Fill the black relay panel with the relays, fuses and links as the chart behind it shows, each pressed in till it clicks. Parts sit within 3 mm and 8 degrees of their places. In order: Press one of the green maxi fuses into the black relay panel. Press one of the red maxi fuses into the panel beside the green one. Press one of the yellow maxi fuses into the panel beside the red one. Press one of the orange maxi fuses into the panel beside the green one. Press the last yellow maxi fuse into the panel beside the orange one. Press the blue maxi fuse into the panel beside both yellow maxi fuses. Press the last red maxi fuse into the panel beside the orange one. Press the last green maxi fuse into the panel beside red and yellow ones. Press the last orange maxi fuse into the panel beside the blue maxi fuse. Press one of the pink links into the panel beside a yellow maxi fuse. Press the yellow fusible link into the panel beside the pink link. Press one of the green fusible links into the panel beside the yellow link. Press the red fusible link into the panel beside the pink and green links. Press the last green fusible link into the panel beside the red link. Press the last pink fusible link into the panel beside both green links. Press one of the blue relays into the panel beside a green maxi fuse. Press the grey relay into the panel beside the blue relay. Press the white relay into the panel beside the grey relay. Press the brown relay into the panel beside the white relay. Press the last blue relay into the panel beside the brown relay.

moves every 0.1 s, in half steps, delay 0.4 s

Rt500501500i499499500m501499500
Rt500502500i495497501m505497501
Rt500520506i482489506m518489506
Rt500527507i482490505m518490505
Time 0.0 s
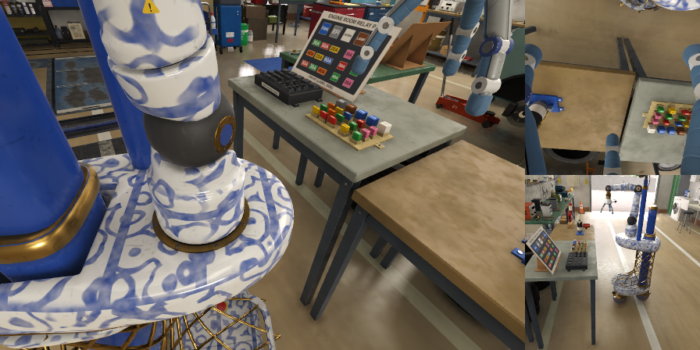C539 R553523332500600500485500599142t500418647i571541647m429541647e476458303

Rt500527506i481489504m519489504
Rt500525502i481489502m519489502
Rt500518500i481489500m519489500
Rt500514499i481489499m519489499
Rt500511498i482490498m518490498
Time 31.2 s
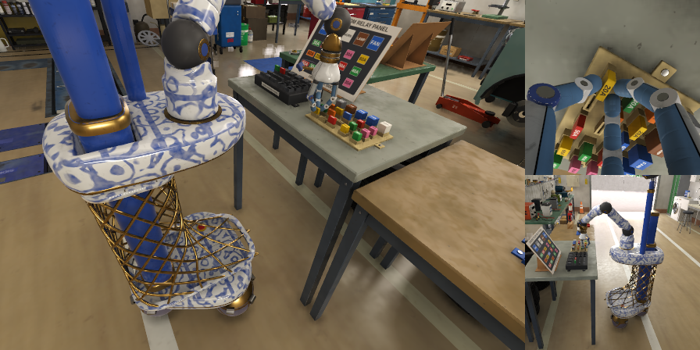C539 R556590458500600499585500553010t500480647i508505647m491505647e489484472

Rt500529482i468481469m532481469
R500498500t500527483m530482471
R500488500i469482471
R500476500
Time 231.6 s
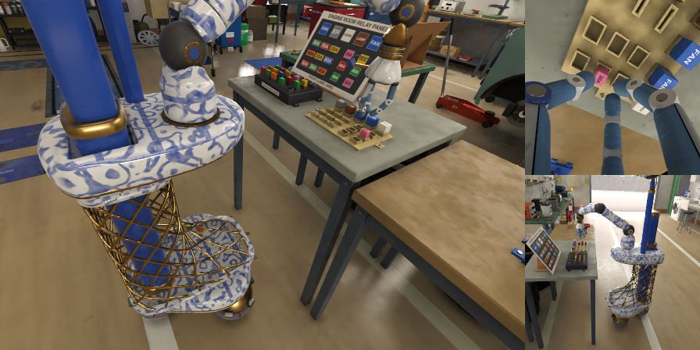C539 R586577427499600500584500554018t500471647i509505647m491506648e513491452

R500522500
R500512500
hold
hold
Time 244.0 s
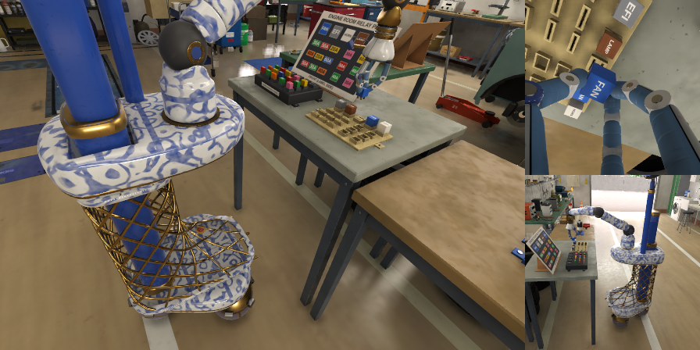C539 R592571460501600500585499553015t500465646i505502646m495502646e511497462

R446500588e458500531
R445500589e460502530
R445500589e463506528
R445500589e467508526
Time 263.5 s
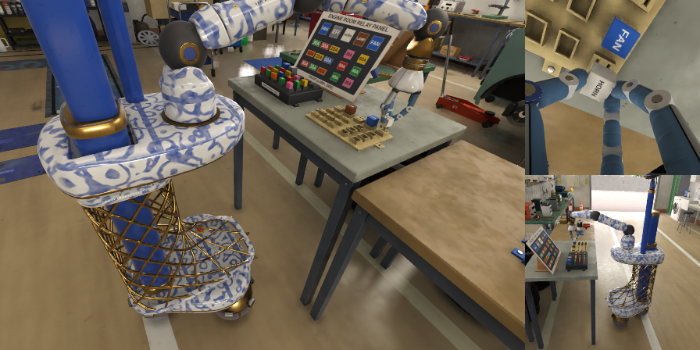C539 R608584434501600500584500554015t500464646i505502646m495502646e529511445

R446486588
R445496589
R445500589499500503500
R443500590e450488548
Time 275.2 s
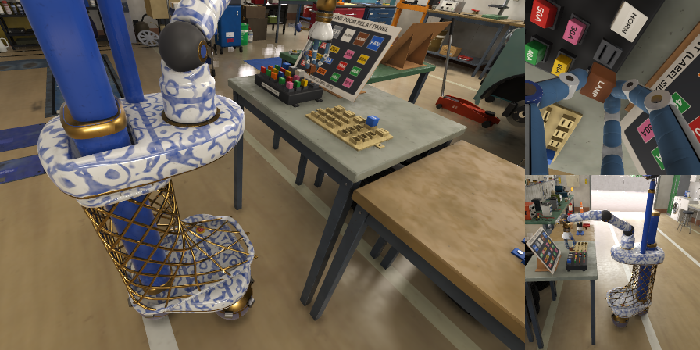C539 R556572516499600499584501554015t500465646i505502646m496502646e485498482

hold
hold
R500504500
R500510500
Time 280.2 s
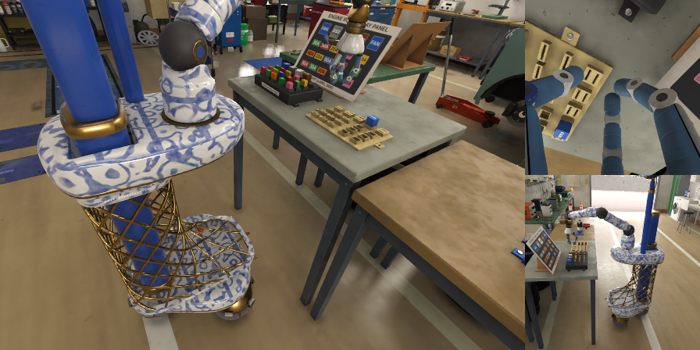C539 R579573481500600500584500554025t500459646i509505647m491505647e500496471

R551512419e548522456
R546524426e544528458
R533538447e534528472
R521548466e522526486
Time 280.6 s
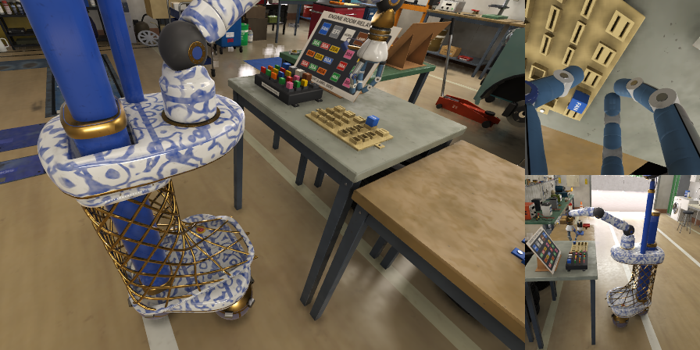C539 R591573462500600500584501554025t500459646i509505647m491505647e512499462

R509546485
R501540494
R500530500
R500522500
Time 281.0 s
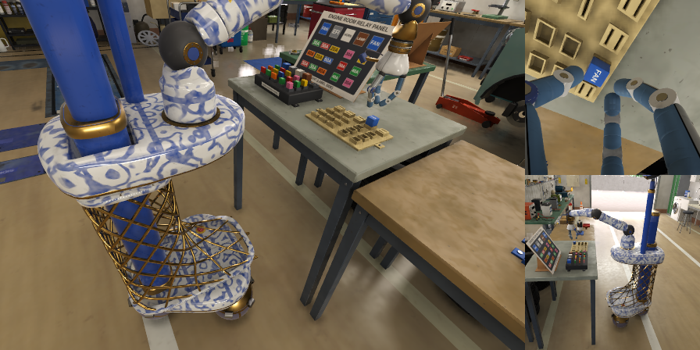C539 R601579446499600499584501554025t500459646i509505647m491505647e522505454

R500512500
hold
hold
hold
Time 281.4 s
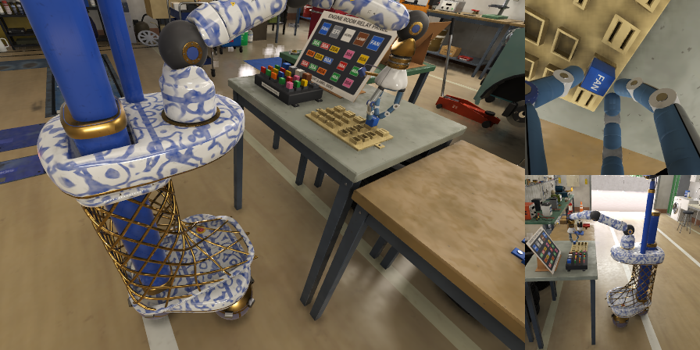C539 R602588444500600499584501554025t500459646i509505647m491505647e524509453

Rt500504500i494497499m505497499
hold
Rt500504500
Rt500504499i493496496m506497496
R497500499t500516496i480489486m519489486
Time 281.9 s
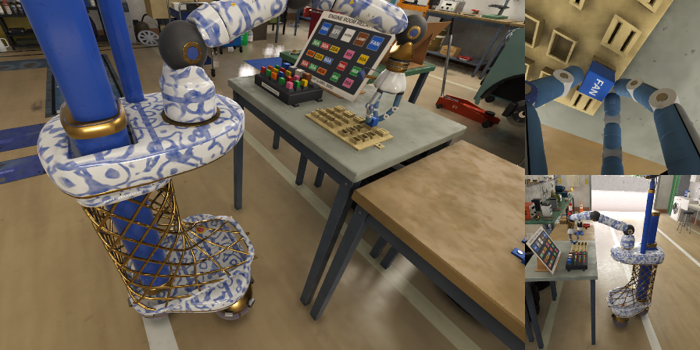C539 R602589444500600499584500554025t500459646i509505647m491505647e524509454

Rt500526490i470483472m530483473
Rt500529488i467482468m533482469
R500498500t500529488
R500488500
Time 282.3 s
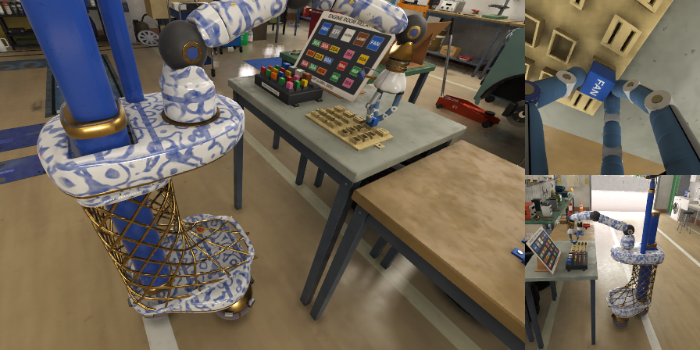C539 R602589444500600499584500554020t500461647i506504648m493503647e524509454

R500476500t500528489i468482469
R500460500
R499446503
R491434515
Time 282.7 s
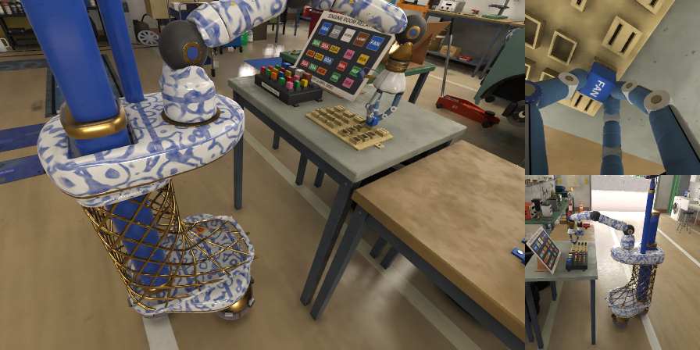C539 R602589444500600499584500554015t500464646i504502646m495502646e524509454

R481428533e474470514
R465444557e461470532
R453468576e451472542
R447486585e449478546
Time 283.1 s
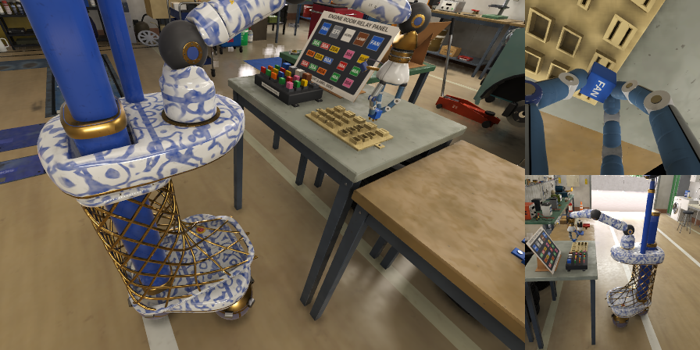C539 R602581444500600499584500554015t500465646i504502646m495502646e522505453

R444496587e448484545
R446498588e450488541
R446498588e453490539
R446500588e454494536
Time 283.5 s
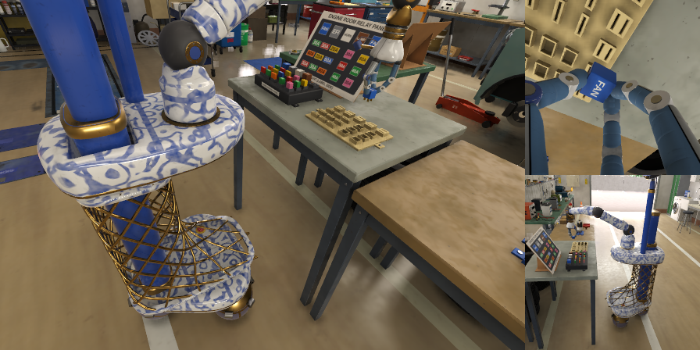C539 R596570454500600500584500554015t500465646i504502646m495502646e514499459

R445500586e456496532
R445500586e458500531
R446500588501500502500e461502529
R449504581e467506526
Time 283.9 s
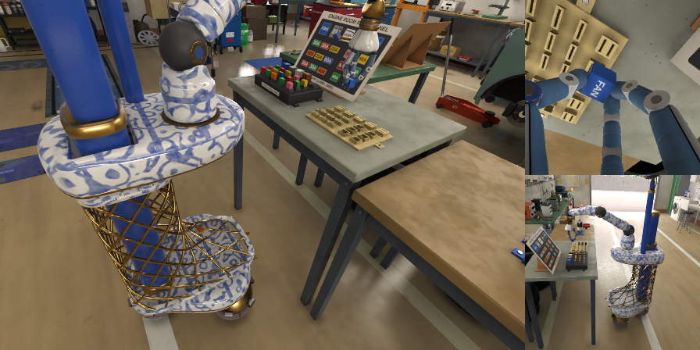C539 R583569475500600499584500554015t500465646i504502646m495502646e503495468

R454508574
R465518557
R476526541
R488528522
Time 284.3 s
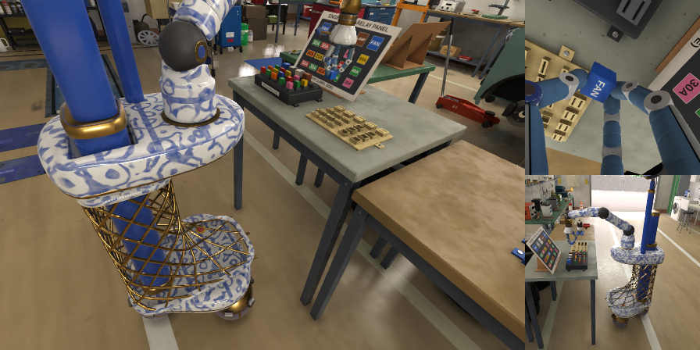C539 R571569494500600499584500554015t500465646i504502646m495502646e493495475

R495524508
R498514501
R499506498
hold
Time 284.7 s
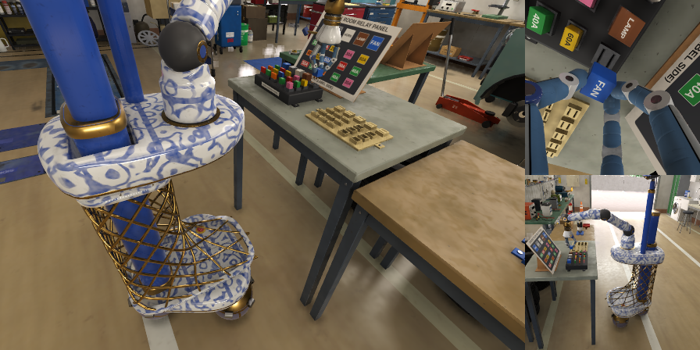C539 R562573507500600500584500554015t500465646i504502646m495502646e488497480

hold
R500502500
R500508500
R500514500
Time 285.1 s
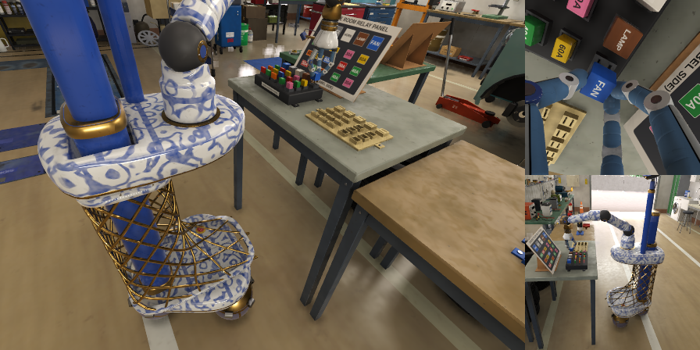C539 R562576508500600500584500554015t500465646i504502646m495502646e488498480

R500516500
R500518500
R500522500
R500524500
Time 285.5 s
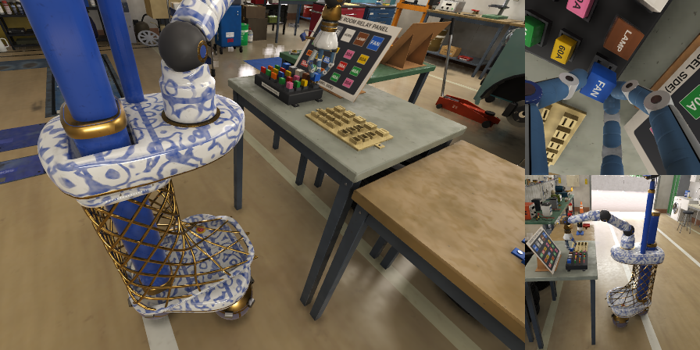C539 R562577508500600500584500554015t500465646i504502646m495502646e488499481

R498526501
R498524501
R500518500
R500510500
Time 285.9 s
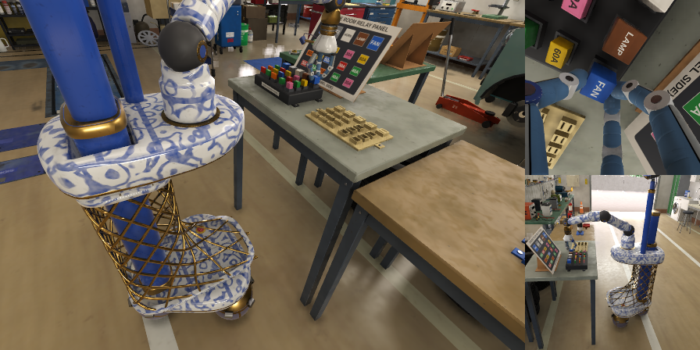C539 R562580508500600500584500554015t500465645i504502646m495502646e488500481

R500500500e493502504
R500500500502502499500
hold
hold
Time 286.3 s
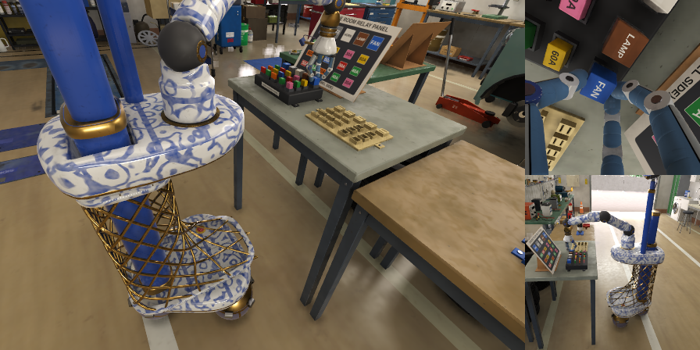C539 R562581508500600500584500554015t500465645i504503646m495502646e488500481

R500498500500500500500t500522493i473484477m527485478
R501496502t500516496i479488485m521488485
R503496501t500511498i484491490m516491490
Rt500509498i487493492m513493492
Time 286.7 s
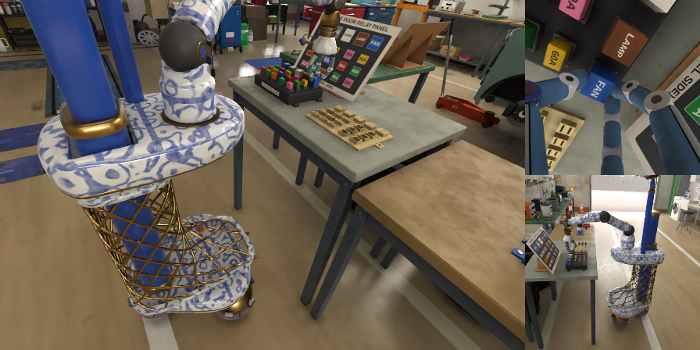C539 R562581508500600500585500553015t500465645i505502646m495503646e488500482

Rt500507498i490495493m510495494
R500498500t500506499i491496495m509496496
Rt500497500i501501500m500501500
hold
Ri501501500m499501500
Rt500499500i501501500m499501500
hold
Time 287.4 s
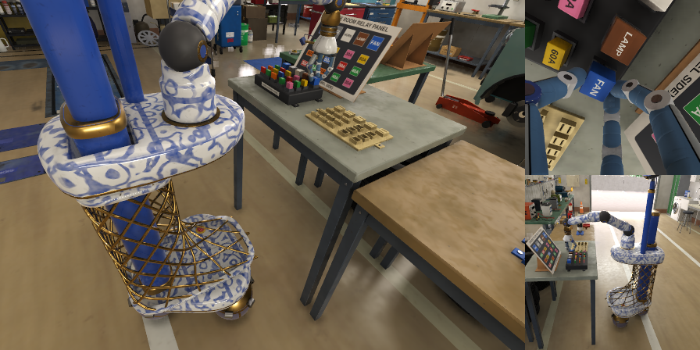C539 R562581508500600500585500553018t500462646i506502647m494502647e488500482

Ri501501500m499501500
hold
Ri501501500
Rm499501500
hold
Rt500499500
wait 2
R500484500t500511500i517510499m482510499
R500468500t500505500i522513499m477513499
R500454500t500498500i525515499m475514499
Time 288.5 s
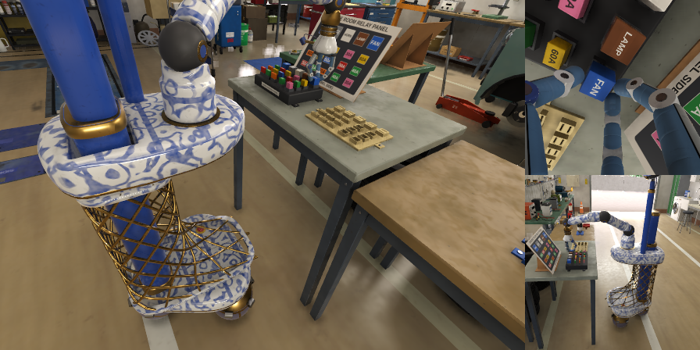C539 R562580508500600500585500553025t500459646i509505647m491505647e488500482

R501444497t500492500i517510500m483510500
R498430489i510506500
R496420479
R494422461e486462478
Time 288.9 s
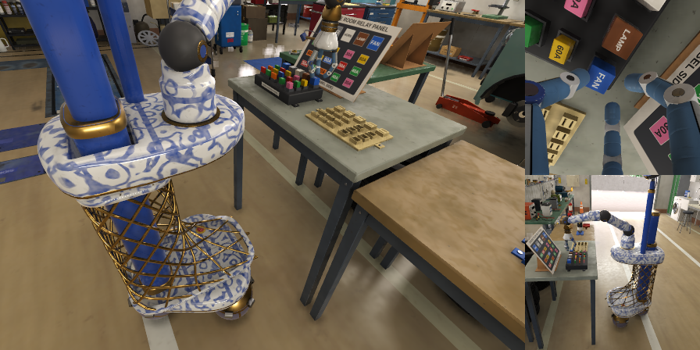C539 R562576508500600500585500553044t500465647i524514647m476514646e488499481

R490432443e482460476
R487450426e478454469
R485468412e477456467
R484486406499500503500e478460469
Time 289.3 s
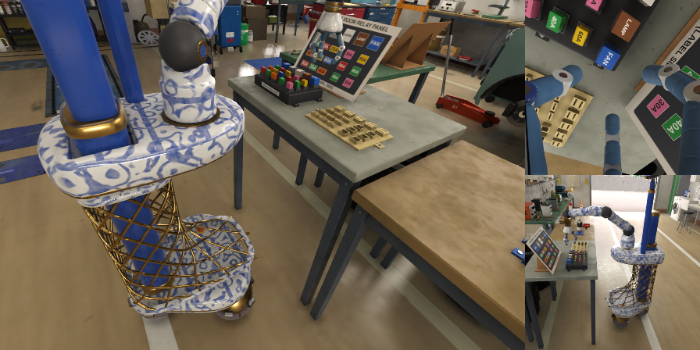C539 R561560505500600501585500553069t500457647i537521647m464521647e486492477

R483496405
R484500404
R484500406
R485500412
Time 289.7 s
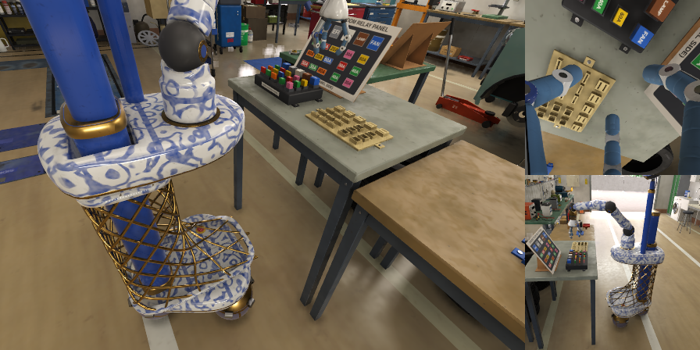C539 R559551490500600501585499553069t500457647i537522647m463521647e481482470

R486500421
R488500436498498501500e494486483
R492500453e496492490
R497500476e499496494
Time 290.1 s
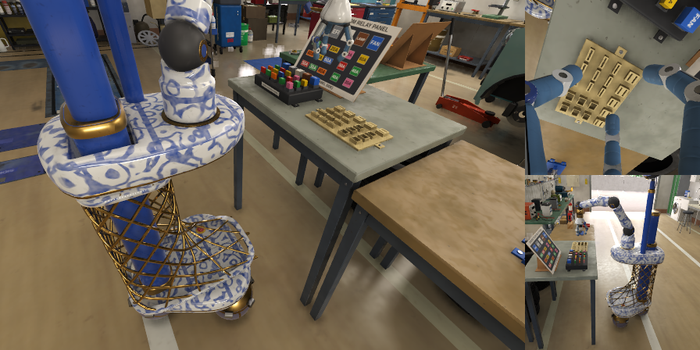C539 R556550470499600502585500553069t500457647i537522647m463521647e477474462

R499500491e501500497
hold
R500500500
hold
